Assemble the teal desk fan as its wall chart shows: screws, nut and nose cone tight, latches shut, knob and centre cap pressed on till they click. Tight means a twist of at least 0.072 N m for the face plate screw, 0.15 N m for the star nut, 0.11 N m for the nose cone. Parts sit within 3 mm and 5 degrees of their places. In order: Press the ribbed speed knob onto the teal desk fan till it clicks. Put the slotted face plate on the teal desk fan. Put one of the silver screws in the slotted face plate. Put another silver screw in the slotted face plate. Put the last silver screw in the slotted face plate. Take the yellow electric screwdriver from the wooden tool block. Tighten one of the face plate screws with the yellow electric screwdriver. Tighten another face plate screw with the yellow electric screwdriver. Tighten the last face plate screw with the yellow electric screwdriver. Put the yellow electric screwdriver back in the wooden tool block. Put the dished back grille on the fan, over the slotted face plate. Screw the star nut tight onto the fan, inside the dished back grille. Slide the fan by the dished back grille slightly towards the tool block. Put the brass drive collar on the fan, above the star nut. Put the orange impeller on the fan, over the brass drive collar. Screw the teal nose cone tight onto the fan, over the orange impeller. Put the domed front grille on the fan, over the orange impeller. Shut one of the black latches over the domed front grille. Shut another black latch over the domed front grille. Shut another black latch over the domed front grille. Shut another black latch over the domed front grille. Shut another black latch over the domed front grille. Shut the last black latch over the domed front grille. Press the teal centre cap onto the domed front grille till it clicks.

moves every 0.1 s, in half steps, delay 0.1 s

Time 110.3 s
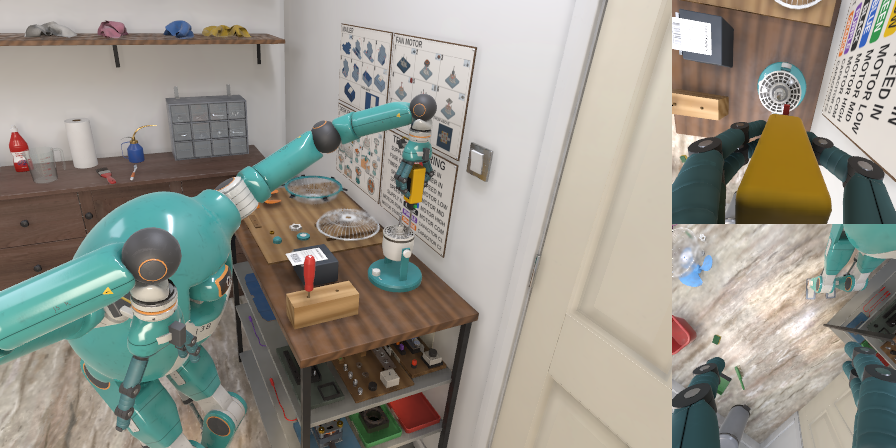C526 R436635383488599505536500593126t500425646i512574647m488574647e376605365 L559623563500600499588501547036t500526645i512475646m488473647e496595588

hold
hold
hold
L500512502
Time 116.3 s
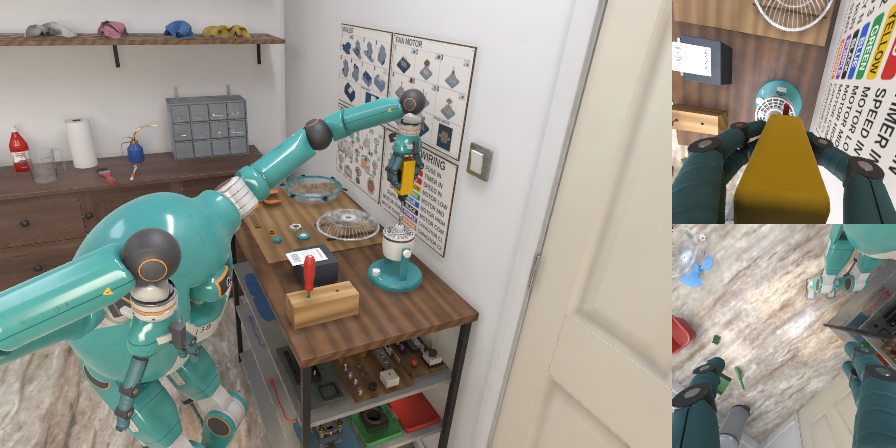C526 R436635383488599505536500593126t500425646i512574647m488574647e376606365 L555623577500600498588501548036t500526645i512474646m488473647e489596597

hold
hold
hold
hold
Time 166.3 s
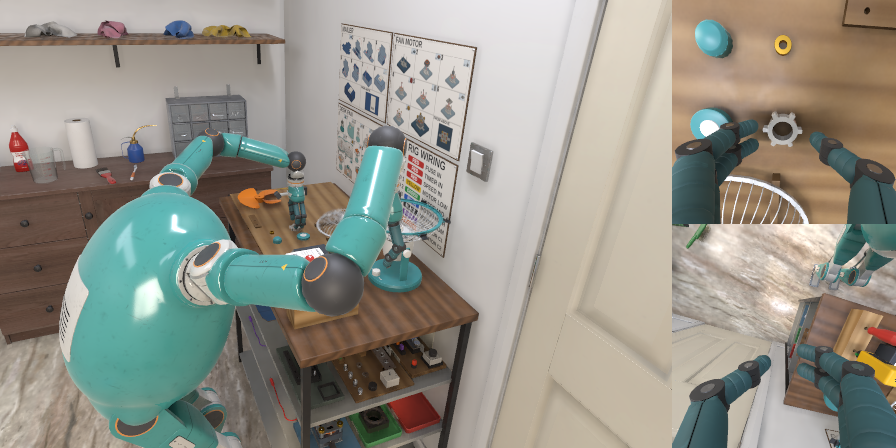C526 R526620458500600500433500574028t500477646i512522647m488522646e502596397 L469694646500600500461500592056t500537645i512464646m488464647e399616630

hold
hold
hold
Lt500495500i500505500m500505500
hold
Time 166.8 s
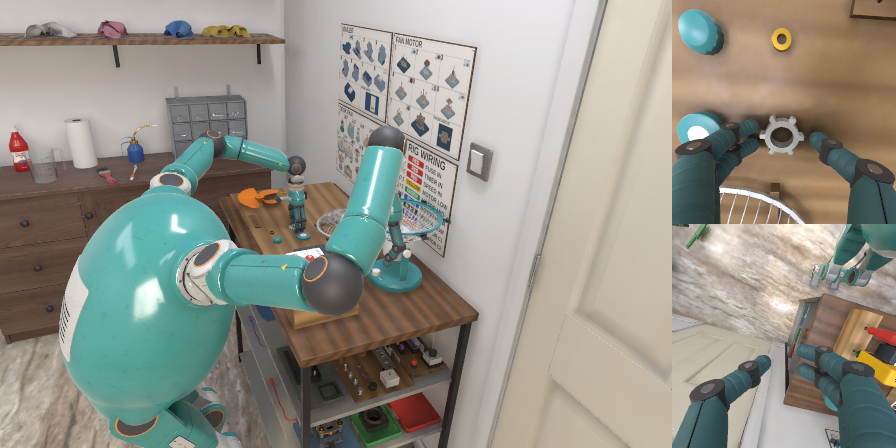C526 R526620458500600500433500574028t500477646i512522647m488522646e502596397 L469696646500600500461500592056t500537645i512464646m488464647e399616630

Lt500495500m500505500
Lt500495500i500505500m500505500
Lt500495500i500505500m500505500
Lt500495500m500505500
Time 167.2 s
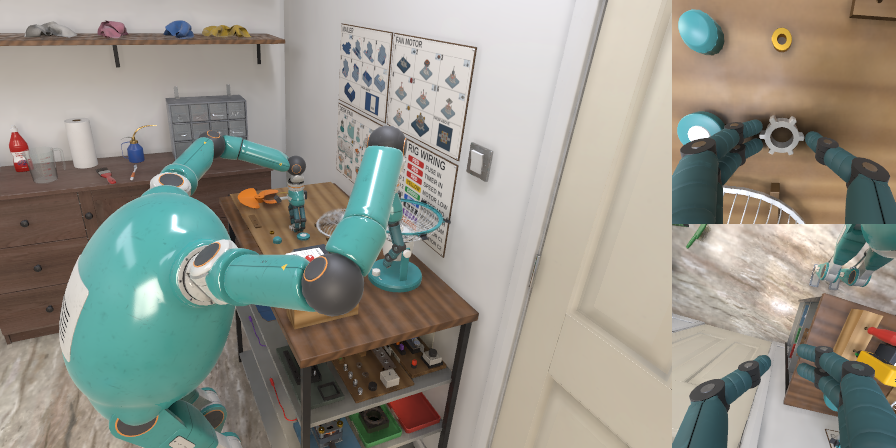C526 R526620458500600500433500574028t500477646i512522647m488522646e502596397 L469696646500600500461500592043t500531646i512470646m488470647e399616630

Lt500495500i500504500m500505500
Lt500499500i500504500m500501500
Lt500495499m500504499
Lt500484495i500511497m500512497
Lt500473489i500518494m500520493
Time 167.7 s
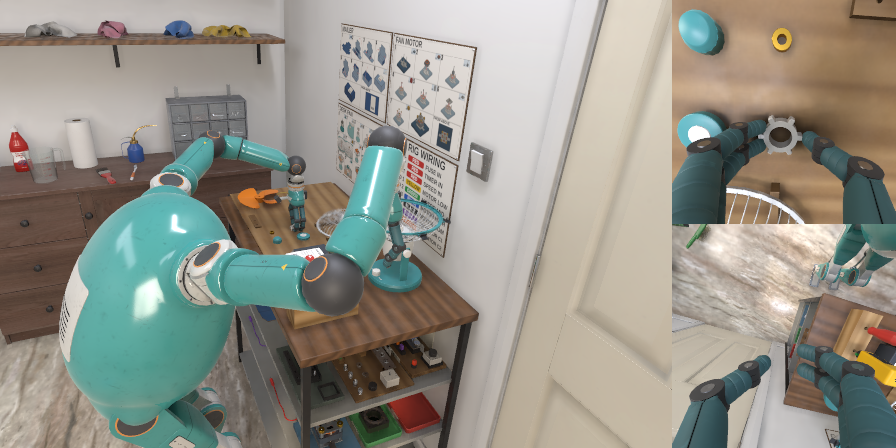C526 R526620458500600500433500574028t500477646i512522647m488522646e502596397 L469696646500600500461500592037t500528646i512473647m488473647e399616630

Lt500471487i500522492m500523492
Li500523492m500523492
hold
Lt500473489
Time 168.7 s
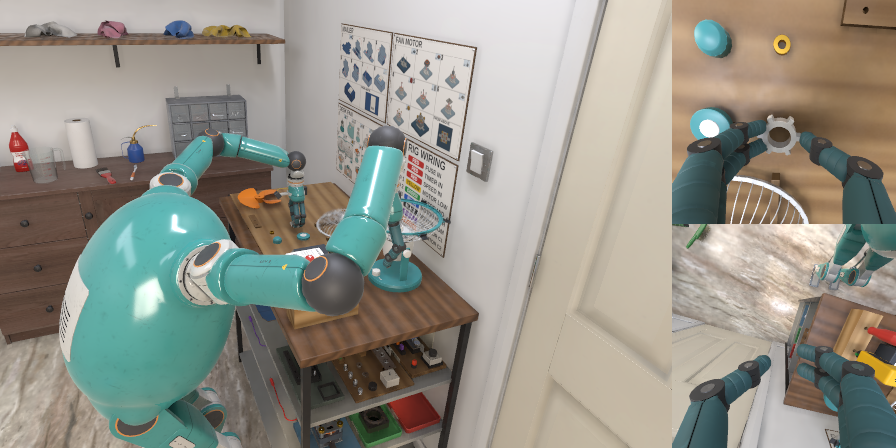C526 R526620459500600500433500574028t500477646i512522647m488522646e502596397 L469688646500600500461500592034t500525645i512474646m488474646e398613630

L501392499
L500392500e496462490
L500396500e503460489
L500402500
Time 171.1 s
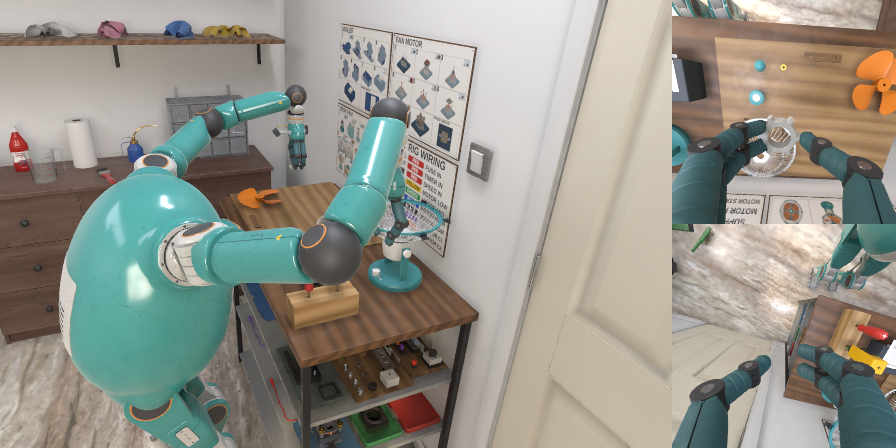C526 R526608458500600499433500575028t500477646i512522647m488522646e500584398 L470635646500600500461500592034t500525645i512474646m488474646e401597624

B499499479
B499499466
B498499454
B498498445
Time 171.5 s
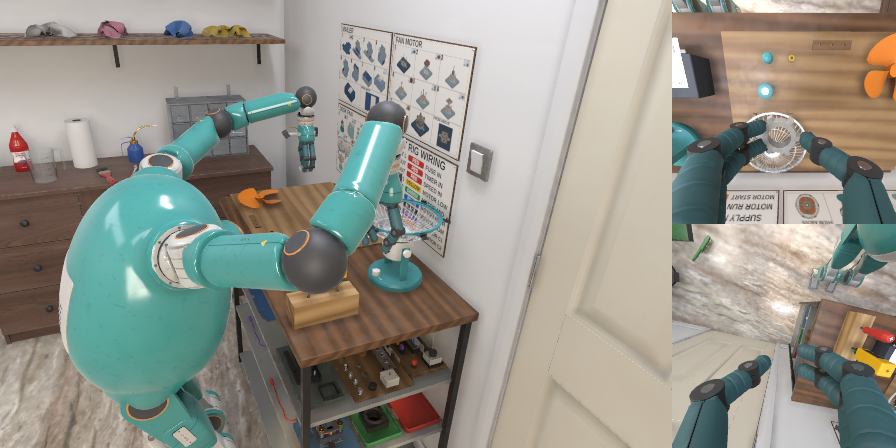C526 R522608447500600499441500580028t500477646i512522647m488522646e491584389 L483635638500600500470500595034t500525645i512474646m488474646e413597623

B498498436
B498498429
B497498425
B497497423
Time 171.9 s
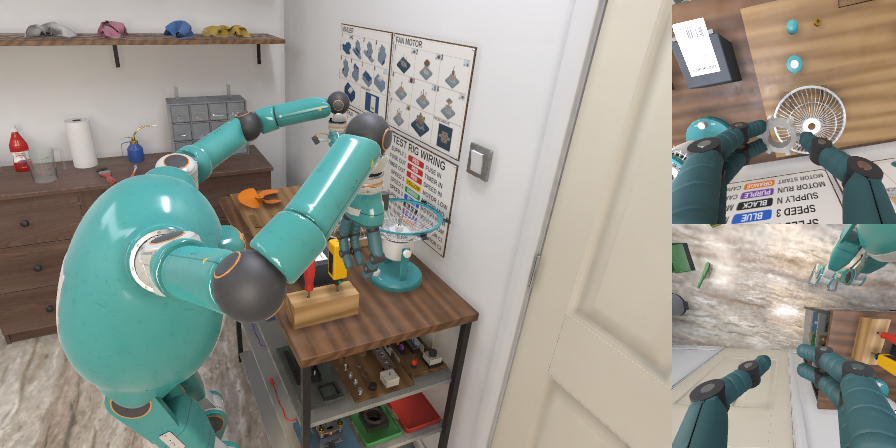C526 R510608422500600500458500591028t500477646i512522647m488522646e468584371 L512635617500600500490500600034t500525645i512474646m488474646e439597617

B497497423
B497498424
B498498429
B498498434
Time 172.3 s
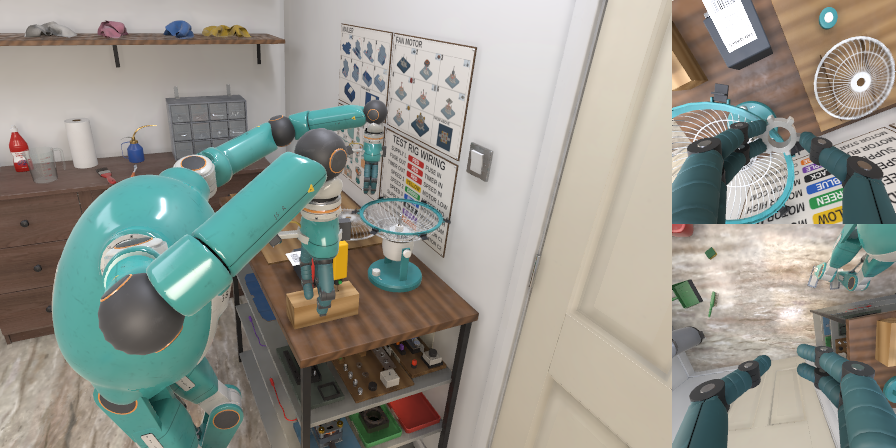C526 R491608398500600500480500598028t500477646i512522647m488522646e439584358 L536635588500600500513500599034t500525645i512474646m488474646e466597604

B498498442
B498499452
B499499463
B499499475
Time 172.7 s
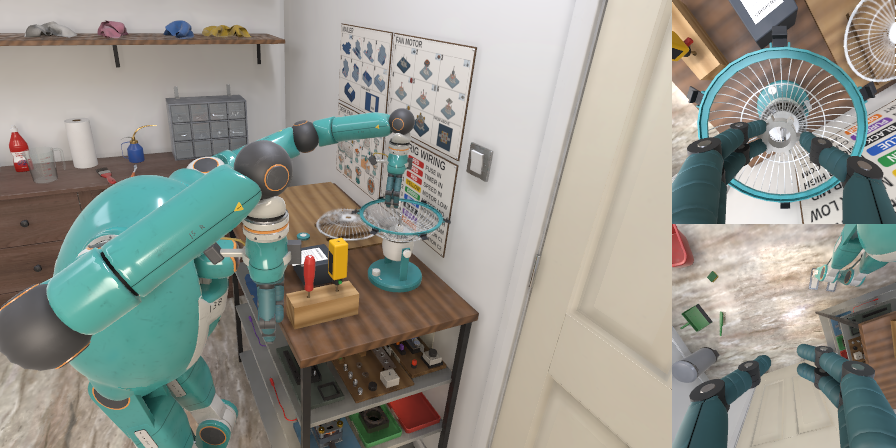C526 R476608384500600500494500600028t500477646i512522647m488522646e419584353 L549635566500600500527500596034t500525645i512474646m488474646e482597592

B500500488
hold
hold
Lt500474490i500524491m500524492
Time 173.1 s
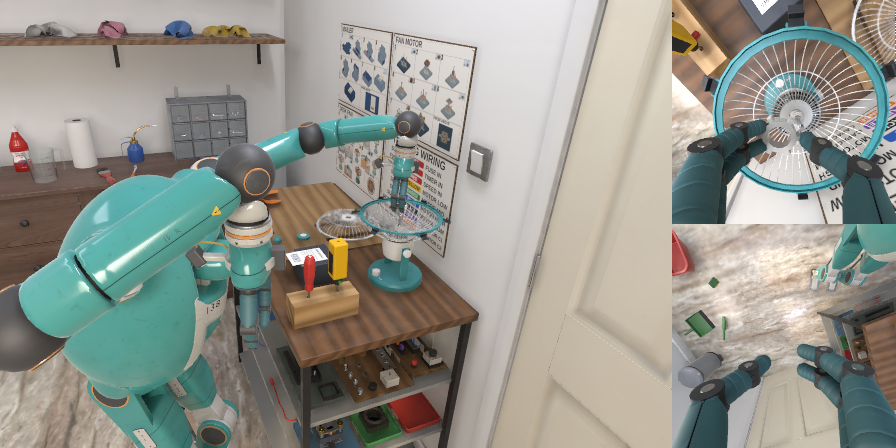C526 R474608383499600500496500600028t500477646i512522647m488522646e416584353 L551635563500600500529500596034t500525645i512474646m488474646e484597590

hold
hold
hold
hold
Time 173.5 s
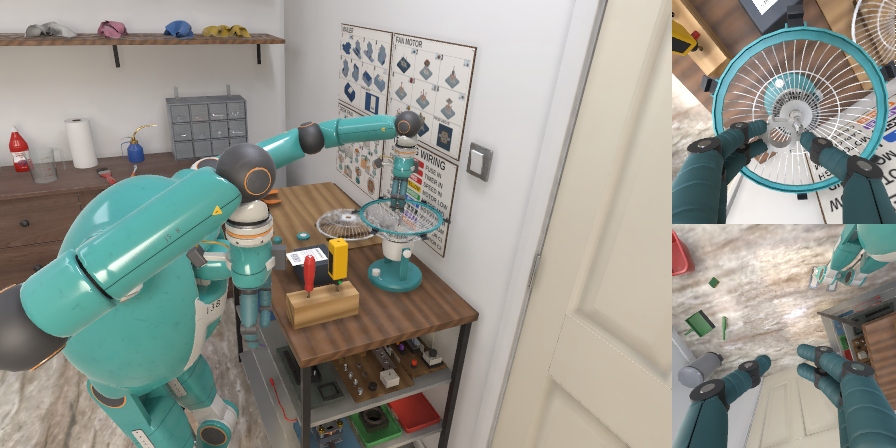C526 R474608383499600500496500600028t500477646i512522647m488522646e416584353 L551635563500600500529500596034t500526645i512474646m488475646e484597590

L502480504500492500500
L501464506500482500500
L503472508500464500500
L505496512500448500500
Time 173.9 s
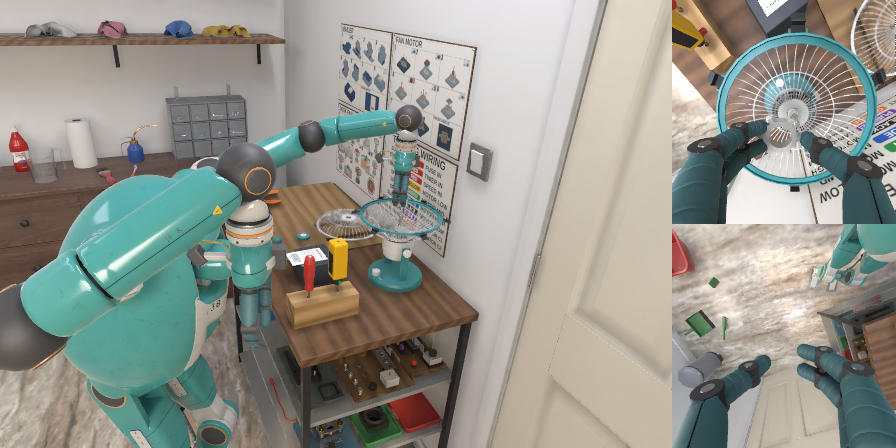C526 R474608383500600500496500600028t500477646i512522647m488522646e416584353 L551630564500600500515500599034t500526645i512474646m488475646e484595589

L505508512502440500500
L505512512502438500500
L503514510500438498500
L503514510500438498500
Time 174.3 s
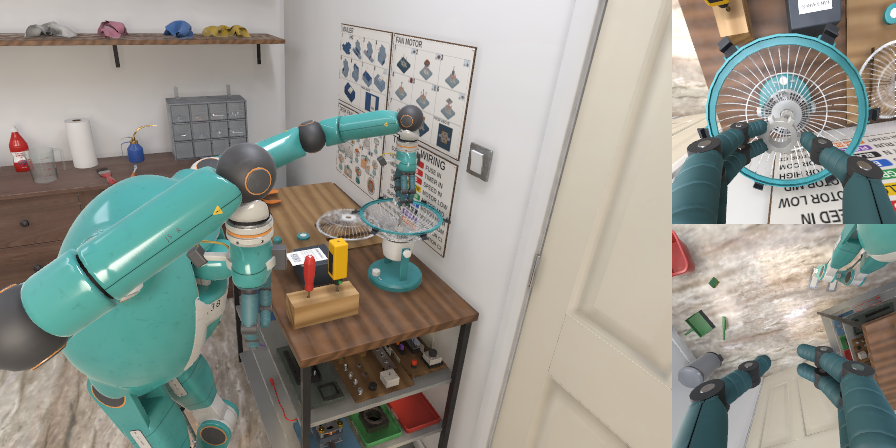C526 R474608383499600500496500600028t500477646i512522647m488522646e416584353 L552632567500600500470500596034t500526645i512474646m488475646e484595590

L501514508500440500500
L503516508500442500500
L503518506500450500500
L501518506500464500500
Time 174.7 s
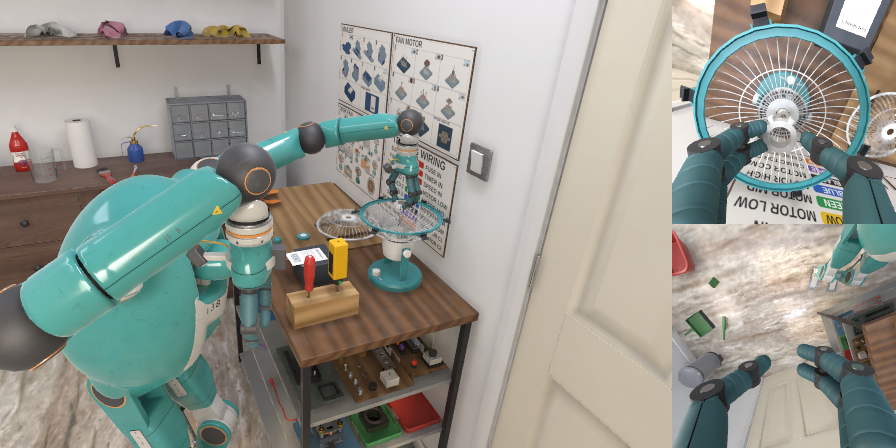C526 R474608383499600500496500600028t500477646i512522647m488522646e416584353 L553636569500600500434500575034t500526645i512474646m488475646e484597590

L500514502500480500500
hold
L500500500
hold
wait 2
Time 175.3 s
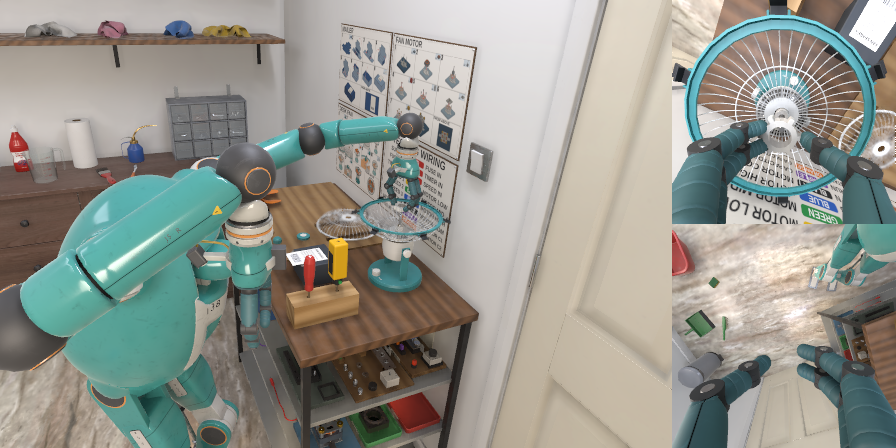C526 R474608383499600500496500600028t500477646i512522647m488522646e416584353 L553637569500600500428500569034t500526645i512474646m488475646e484597591

L500522500500498500500
L500546500500494500500
L500552500500492500500
L500544500500494498500
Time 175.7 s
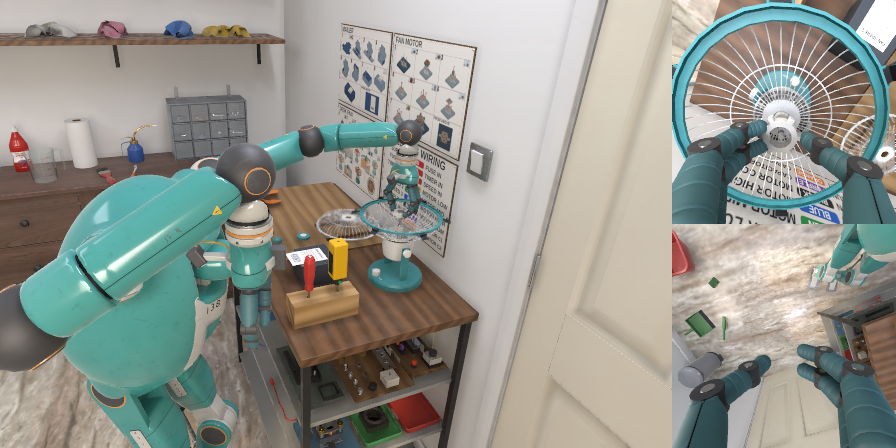C526 R474608383499600500496500600028t500477646i512522647m488522646e416584353 L553645569500600500425500566034t500526645i512474646m488475646e484600592

L498534500
L498524500500498500500
L500512500
hold
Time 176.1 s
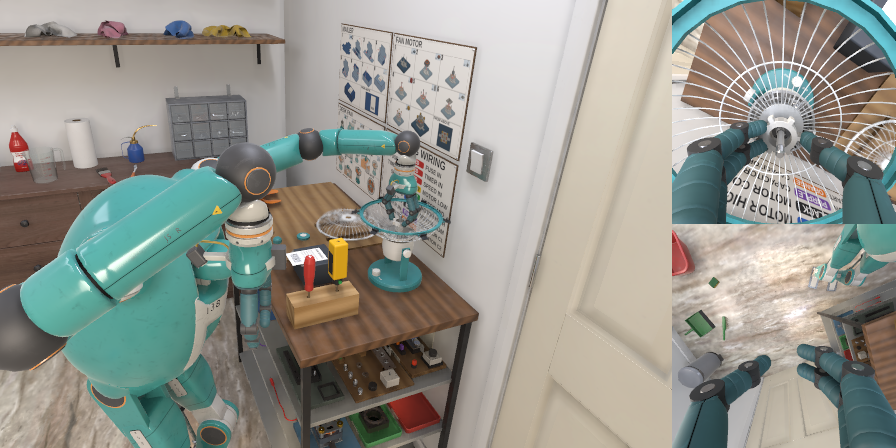C526 R474608383499600500496500600028t500477646i512522647m488522646e416584353 L553650569500600500424500565034t500526645i512474646m488475646e483602594

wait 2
L500502500
L500506500
L500510500
L500510500
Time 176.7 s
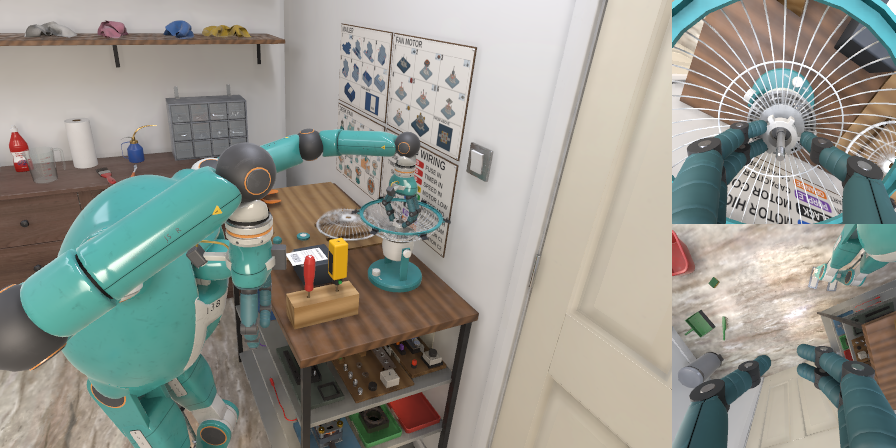C526 R474608383499600500496500600028t500477646i512522647m488522646e416584353 L553651569500600500424500565034t500526645i512474646m488475646e483603594

hold
hold
hold
L500504500
hold
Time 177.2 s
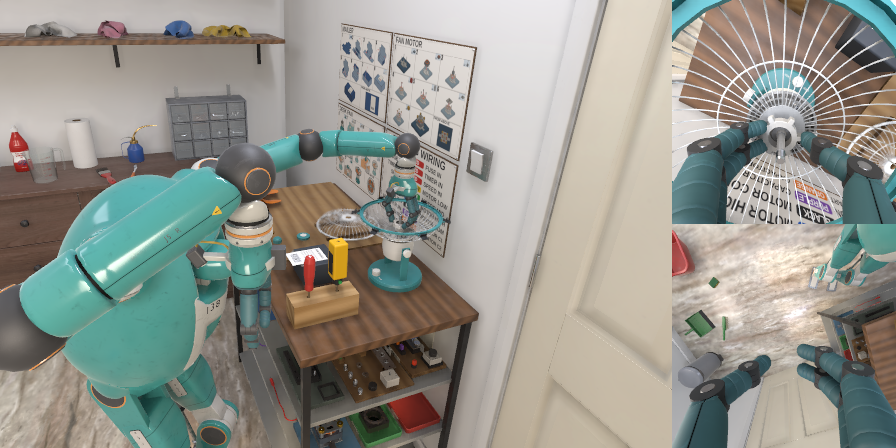C526 R474608383499600500496500600028t500477646i512522647m488522646e416584353 L553651569500600500424500565034t500526645i512474646m488475646e483603594

L500502502
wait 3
L500504500
L500504498
hold
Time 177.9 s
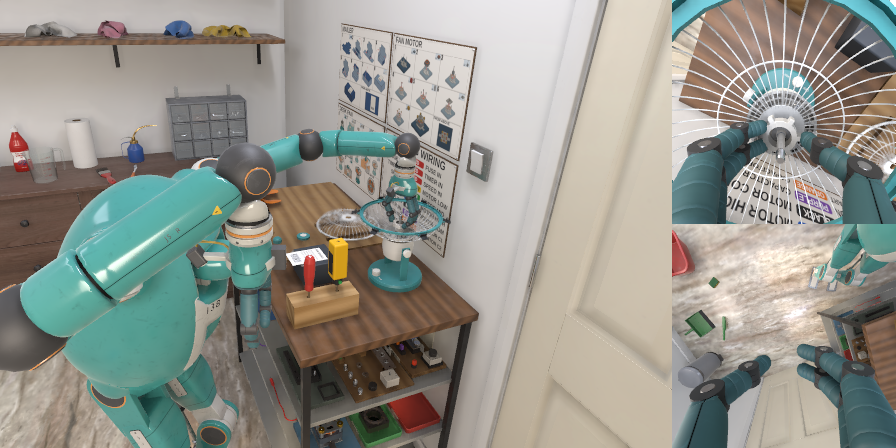C526 R474608383499600500496500600028t500477646i512522647m488522646e416584353 L553651569500600500424500565034t500526645i512474646m488475646e483603594

L502502500
L502502502
L500504502
hold
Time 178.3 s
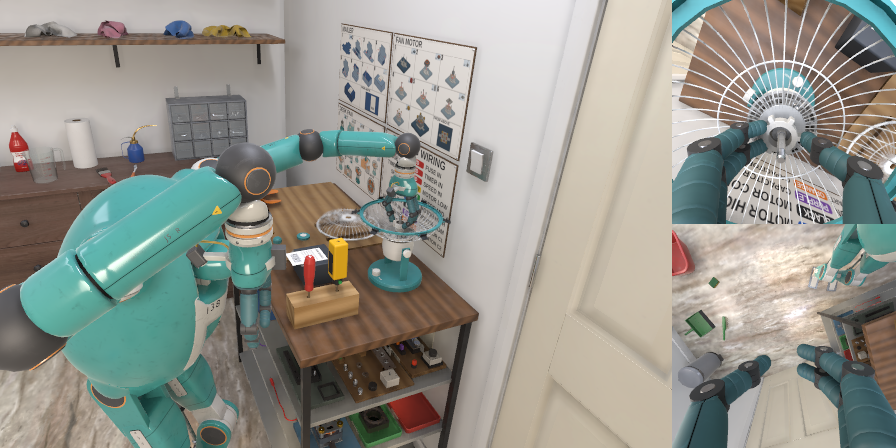C526 R474608383499600500496500600028t500477646i512522647m488522646e416584353 L553651569500600500424500565034t500526645i512474646m488475646e483603594

L498504502
L498504500
hold
L502500498
hold
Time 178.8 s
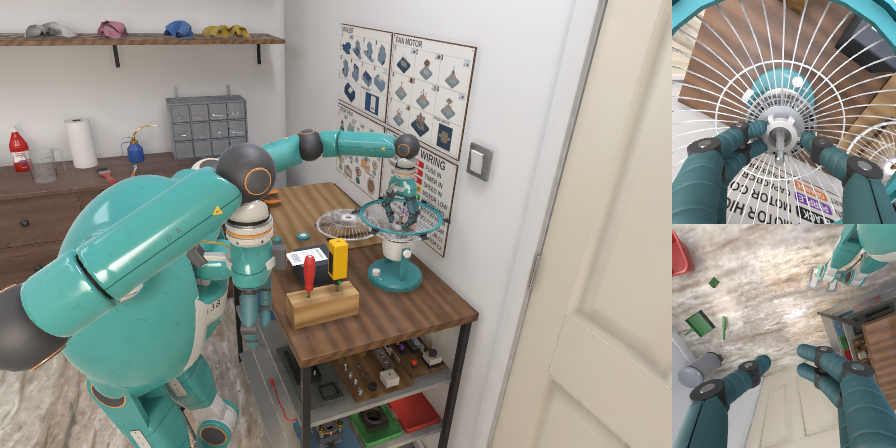C526 R474608383499600500496500600028t500477646i512522647m488522646e416584353 L553652569500600500424500565034t500526645i512474646m488475646e483603594

hold
hold
L500504498
L500508498
hold
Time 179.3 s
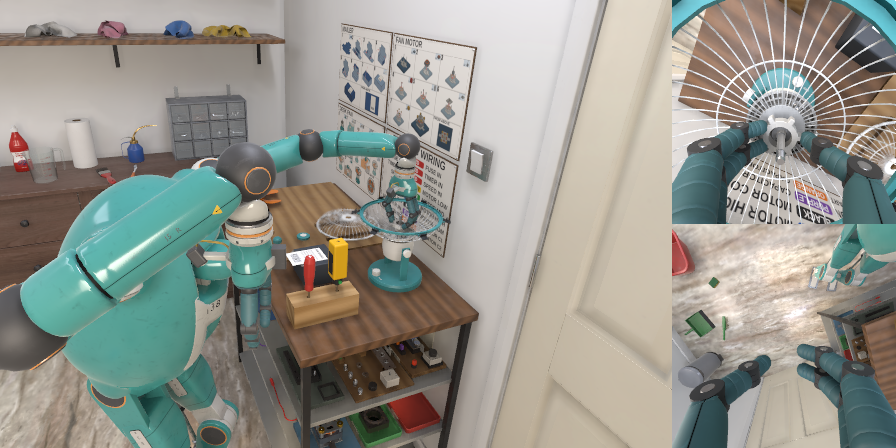C526 R474608383500600500496500600028t500477646i512522647m488522646e416584353 L553652569500600500424500565034t500526645i512475646m488475646e483603594

hold
hold
L500502498
hold
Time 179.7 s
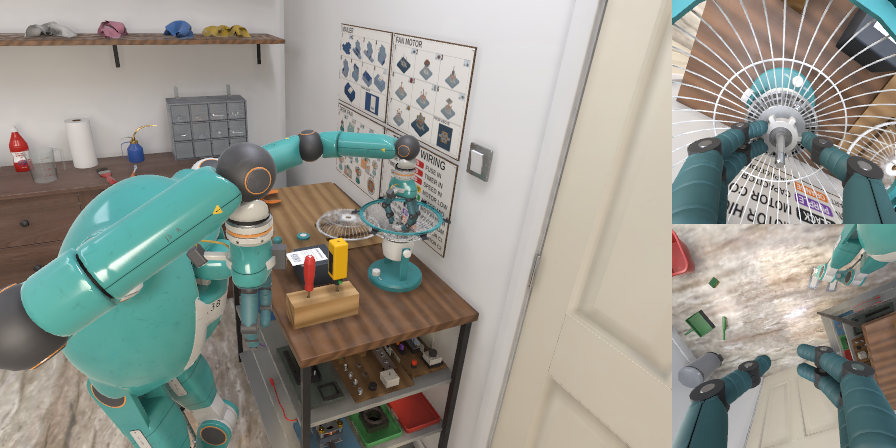C526 R474608383499600500496500600028t500477646i512522647m488522646e416584353 L553653569500600500424500565034t500527645i512475646m488476646e483603594

L500502496
hold
Lt500472489i500521493m500521493
hold
L500502496500508500500
L502502498500546500500
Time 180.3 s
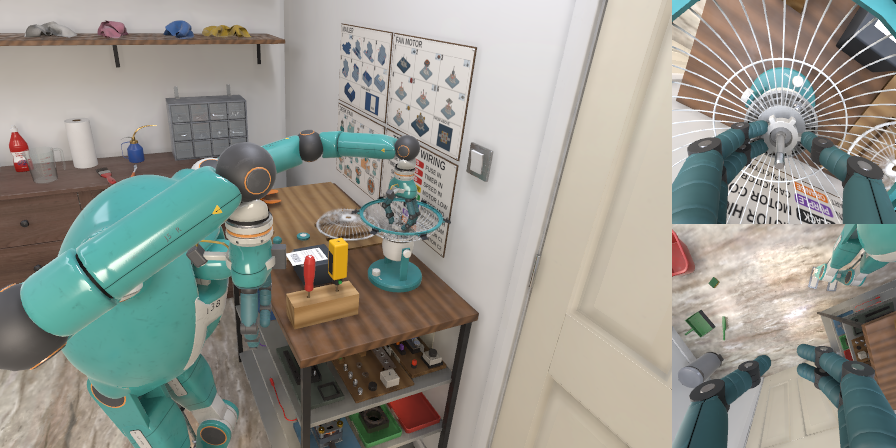C526 R474608383499600500496500600028t500477646i512522647m488522646e416584353 L553653569500600500424500565034t500527645i512475645m488476646e483604594

L504502498500586502500
L504502498500606502500
L504502498500614502500
L504502498500612502500
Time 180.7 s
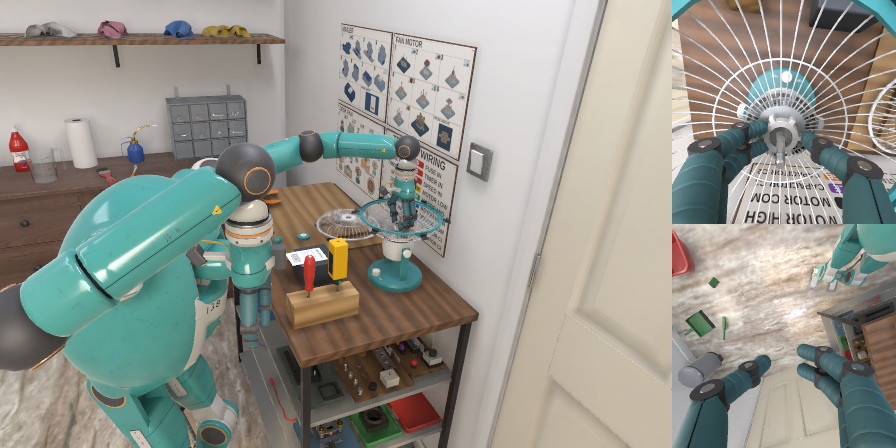C526 R474608383499600500496500600028t500477646i512522647m488522646e416584353 L554653569500600500476500597034t500527645i512475645m488476646e483604593

L506502497500612502500
L506502497500614502500
L504502496500614500500e502496496
L504502496500612500500
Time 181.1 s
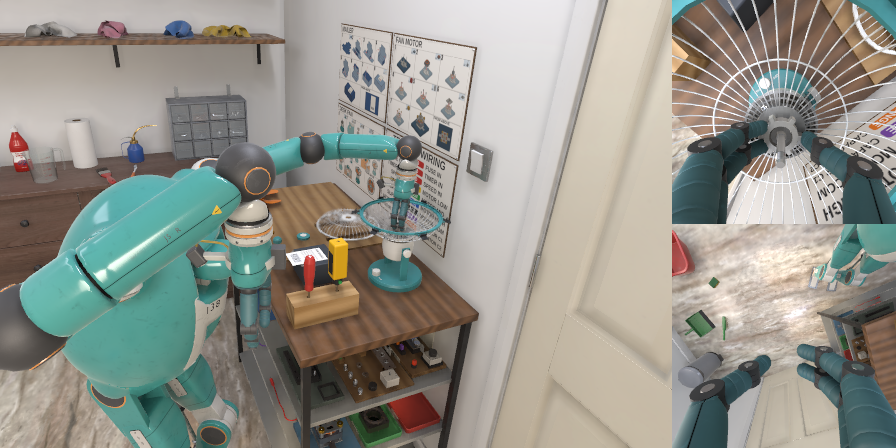C526 R474608383500600500496500600028t500477646i512522647m488522646e416584353 L554653569500600500555500583034t500527645i512475646m488476646e484605592

L504502494500612500500
L504502494500612502500
L504502494500612502500
L504502494500610500500
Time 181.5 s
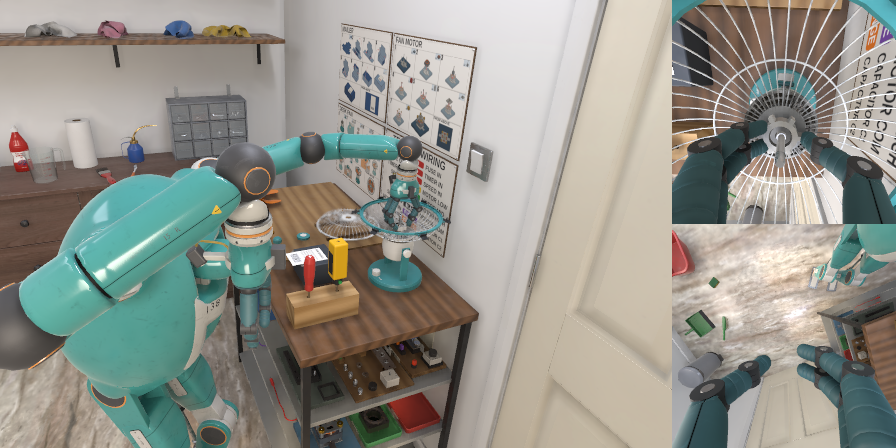C526 R474608383499600500496500600028t500477646i512522647m488522646e416583353 L555653568500600500599500517034t500526645i512475646m488476646e485605592

L503502494498612500500
L503502494498612500500
L501502494500612500500
L500502496500612500500i500523492m500523491
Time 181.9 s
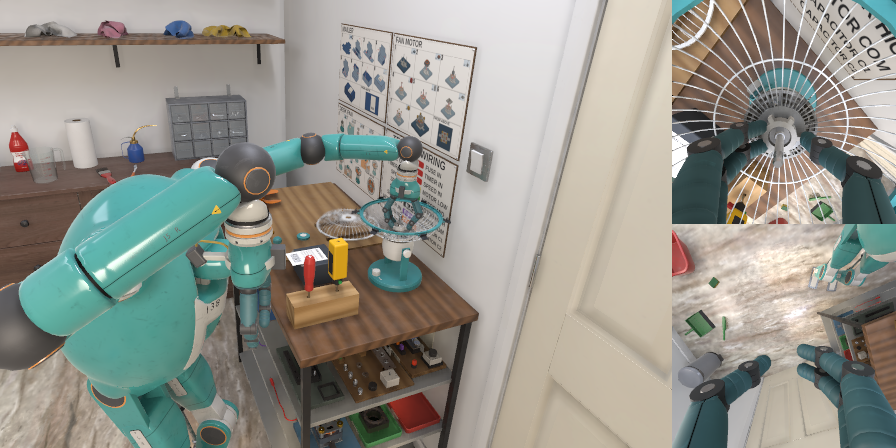C526 R474608383500600500496500600028t500477646i512522647m488522646e416583353 L554653568500600500580500440034t500525645i512474646m488475647e485605592

L500502496500612502500
L500502496500612500500
L500502496498612500500
L500502498498612500500
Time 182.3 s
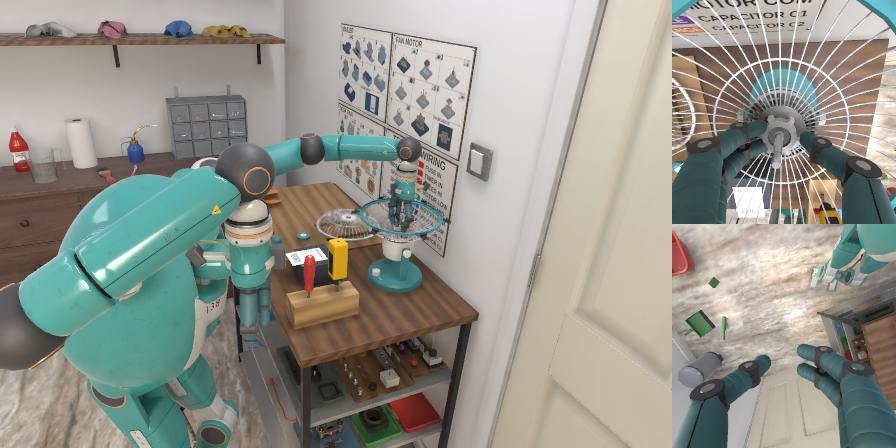C526 R474608383500600500496500600028t500477646i512522647m488522646e416583353 L553653567500600501510501400034t500525645i512474646m488475646e484606593

L500502498500612502500
L500502498500612500500
L502502498498612500500
L502502500498612502500
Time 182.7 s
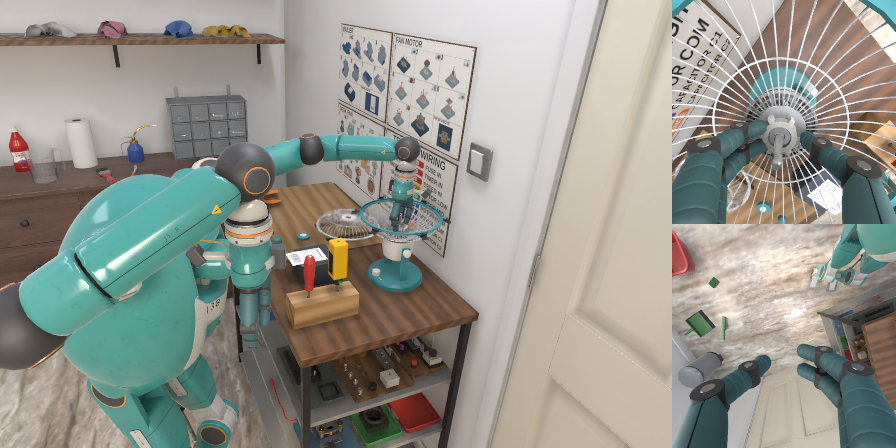C526 R474608383500600500496500600028t500477646i512522647m488522646e416583353 L553653568500600500434501425034t500526645i512474646m488475646e483606594

L502502500500612502500
L502502498500612500500
L502502498500606500500
L502502498500566500500
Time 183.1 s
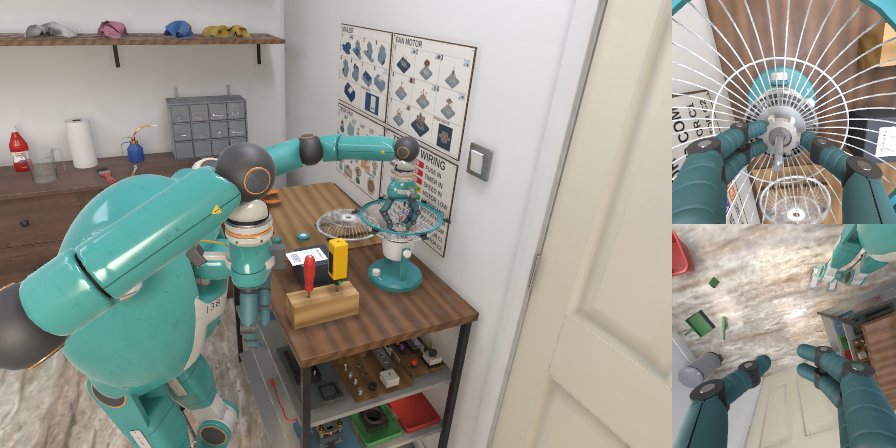C526 R474608383500600500496500600028t500477646i512522647m488522646e416583353 L552654569500600500400500496034t500526645i512475646m488475646e483607594

L502502496500526502500
hold
L503502494498502500500
hold
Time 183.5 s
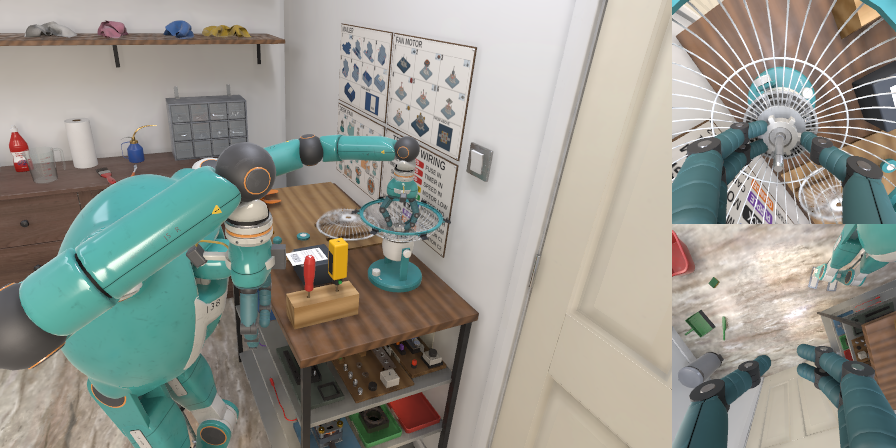C526 R474608383500600500496500600028t500477646i512522647m488522646e416583353 L553654569500600501401500516034t500526645i512475645m488476646e483607594

hold
L502500496500500500500t500479492i500517495m500517495
L500496496t500493498i500506499m500506499
Lt500501500i500499500m500499500
Lt500502500i500498500m500498500
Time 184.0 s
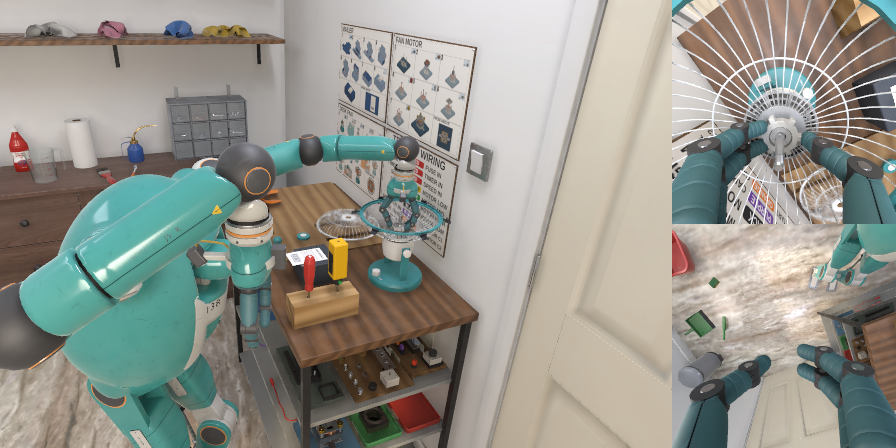C526 R474608383499600500497500600028t500477646i512522647m488522646e416583353 L553653569500600500401500516036t500527645i512475646m488475646e483607594

Lt500502500i500497500m500497500
L500498498t500503500i500496500m500496500
Lt500511500i500490501m500489500
Lt500510500m500489500
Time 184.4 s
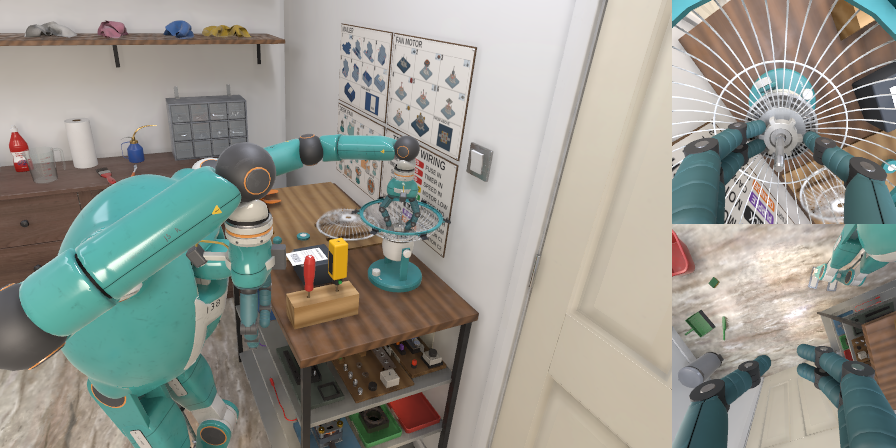C526 R474608383500600500497500600028t500477646i512522647m488522646e416583353 L553653568500600500401500516043t500531646i512471646m488471647e483607594

Lt500507500m500492500
Lt500502500i500496500m500497500
Li500498500
L500500500500492500500
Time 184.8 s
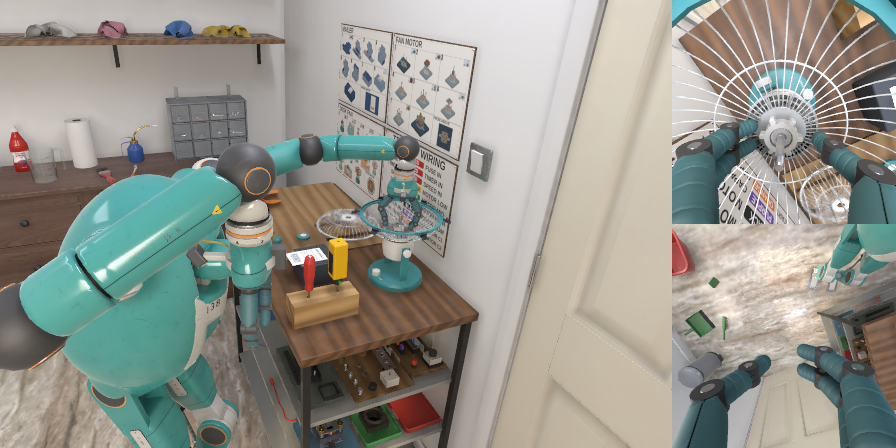C526 R474608383499600500496500600028t500477646i512522647m488522646e416583353 L553653568500600500401500516060t500539646i512463647m488462647e483607594

L500500498500456500500e500492500
L500500496500416500500
L500500496500394498500
L502500496500392498500
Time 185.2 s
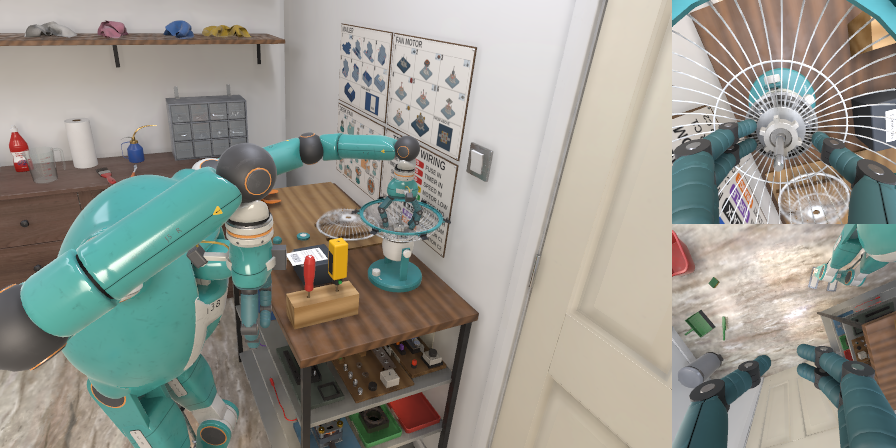C526 R474608383499600500496500600028t500477646i512522647m488522646e416584353 L553653568500600500403500475060t500539646i512462647m488462647e483606594

L502500498500390500500
L502502496500390500500
L504500496500392498500
L504500498500392498500
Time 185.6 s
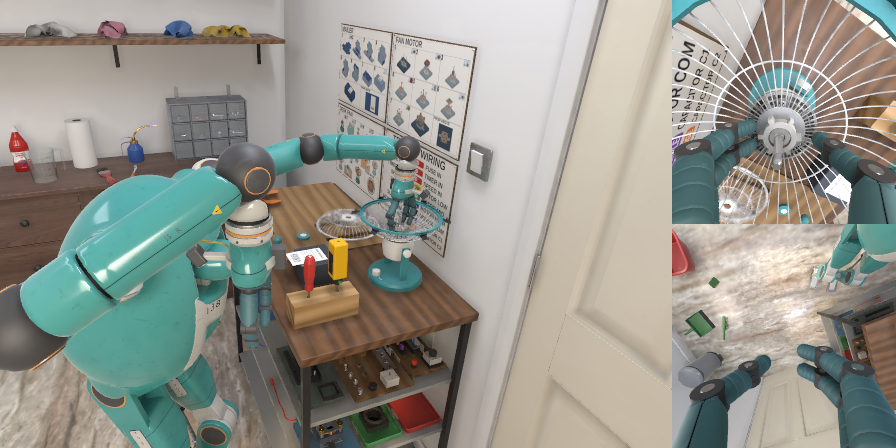C526 R474608383500600500496500600028t500477646i512522647m488522646e416584353 L553653567500600500451500413060t500539646i512462647m488462647e484606593

L504500500500392500500
L504500500500390500500
L504500500502390500500
L504500502502392498500
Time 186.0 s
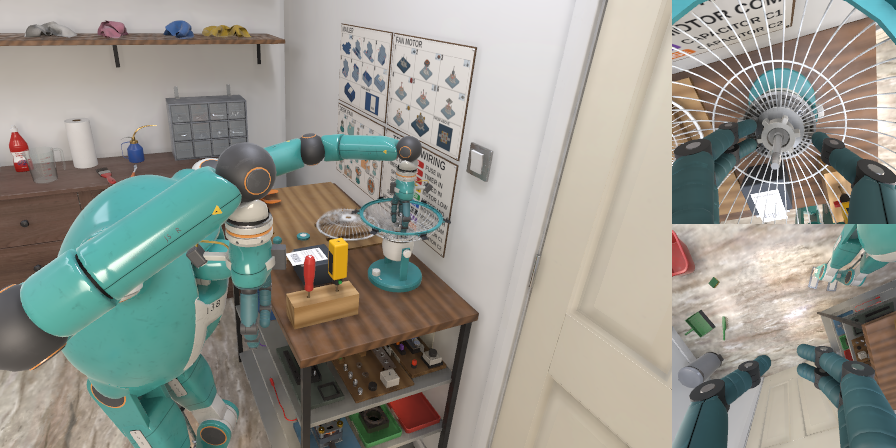C526 R474608383499600500496500600028t500477646i512522647m488522646e416584353 L554653567500600500529500404060t500539646i512462647m488462647e485606592

L504500502500390498500e500492498
L504500504500390498500
L502500504500392498500
L500502504500392500500
